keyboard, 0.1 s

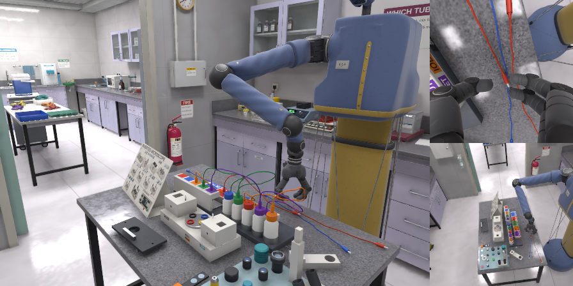R 349 618 1241, 0 100 0, 97 0 24, 29, tips 0 -26 158, 15 25 160, -15 25 160. Base. Camera 690, 0 27 96, 100 1 0

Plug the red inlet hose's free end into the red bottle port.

> d1 f7 w1 q3
